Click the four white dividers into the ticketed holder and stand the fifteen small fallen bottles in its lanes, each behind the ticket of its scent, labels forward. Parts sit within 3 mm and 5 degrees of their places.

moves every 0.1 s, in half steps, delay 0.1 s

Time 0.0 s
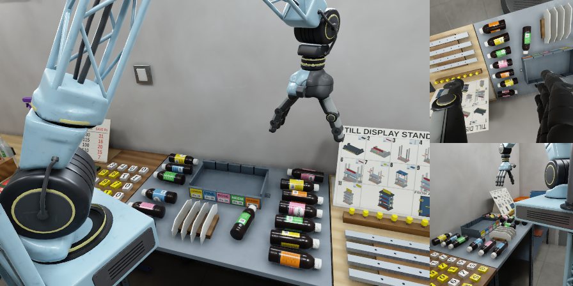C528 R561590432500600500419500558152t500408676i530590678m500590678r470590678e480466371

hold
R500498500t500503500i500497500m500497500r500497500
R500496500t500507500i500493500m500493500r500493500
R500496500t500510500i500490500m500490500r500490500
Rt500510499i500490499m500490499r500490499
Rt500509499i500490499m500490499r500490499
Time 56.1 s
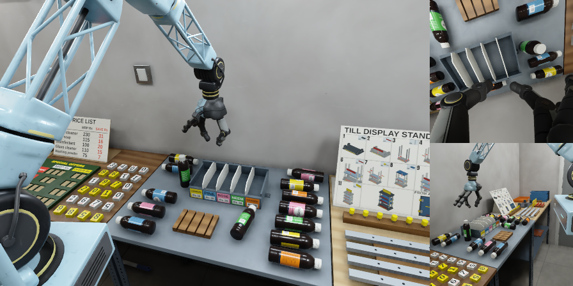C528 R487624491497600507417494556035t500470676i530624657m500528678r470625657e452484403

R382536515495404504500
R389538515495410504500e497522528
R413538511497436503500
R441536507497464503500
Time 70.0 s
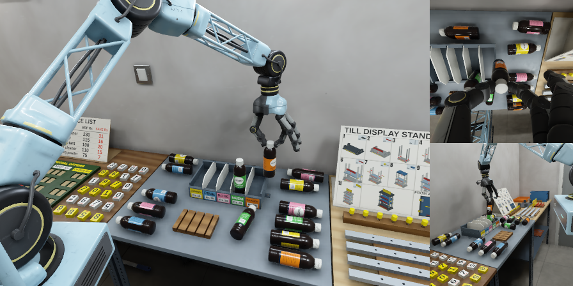C528 R542619472503600492589494455020t500477676i530595676m500521678r470595676e451502422

R480488528499584503500
R481490530499584503500
R483494531499578503500
R486496532499566503500
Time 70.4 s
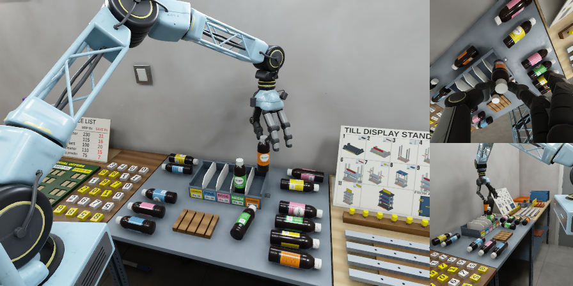C528 R538617478495600491545494411020t500477676i530595676m500521678r470595676e448508428

R492498526501548502500
R495500516501530502500e498516511
R498498507501514502500
hold
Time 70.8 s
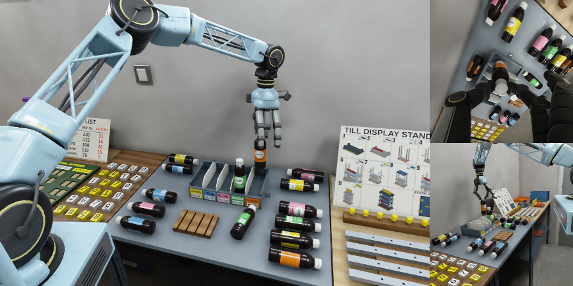C528 R536617483491599493515494401020t500477676i530595676m500521678r470595676e447512431

R500498500
hold
R500500500
R500510500499498498500
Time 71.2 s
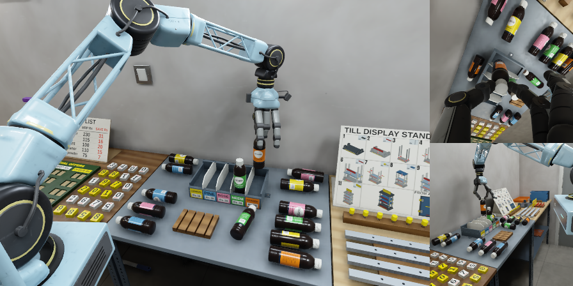C528 R536617483491599493514495401020t500477676i530595676m500521678r470595676e447513431

R500524500498498494500
R499542503
R499554504
R501554502
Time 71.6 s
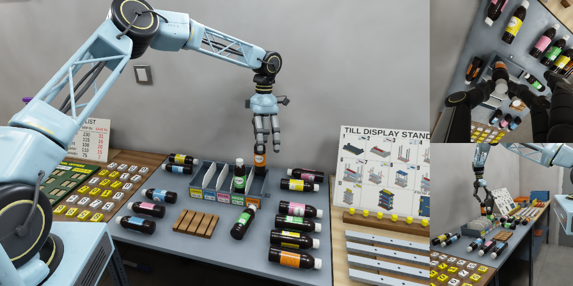C528 R536624483494599492515493401020t500477676i530595676m500521678r470595676e447515433

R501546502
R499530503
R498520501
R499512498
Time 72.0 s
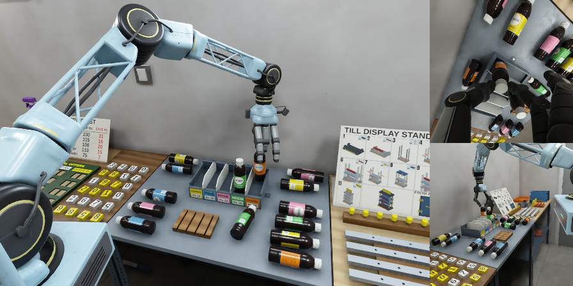C528 R536633484493599492515493401020t500477676i530595676m500521678r470595676e448520435

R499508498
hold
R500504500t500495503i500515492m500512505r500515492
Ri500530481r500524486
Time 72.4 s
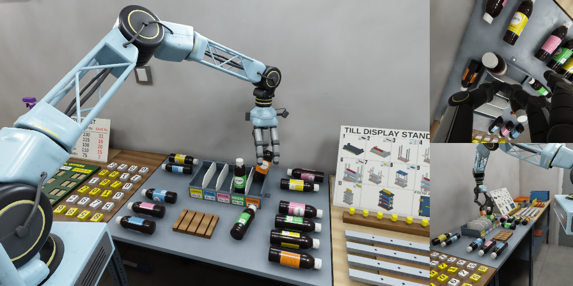C528 R536635484494600492515493401000t500486673i530595676m500506673r470596676e448521435

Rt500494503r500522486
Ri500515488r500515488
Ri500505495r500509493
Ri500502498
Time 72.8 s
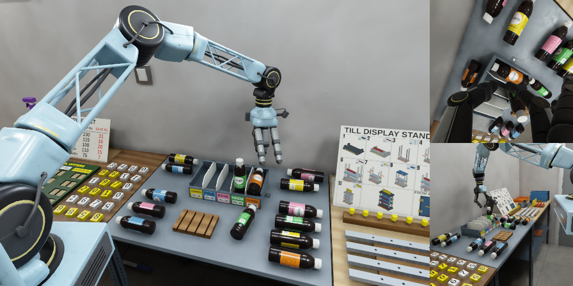C528 R536635484494600492515493401014t500481676i530623659m500518678r470620660e448521435

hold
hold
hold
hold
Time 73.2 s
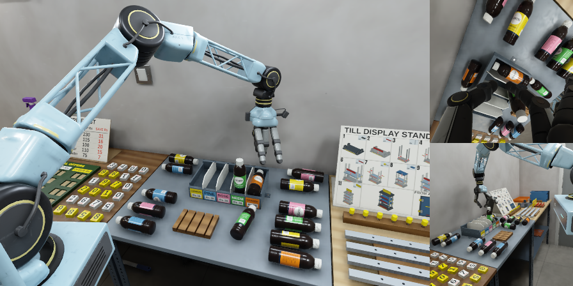C528 R536635484494600492515493401014t500480676i530625657m500518678r470625657e448521435

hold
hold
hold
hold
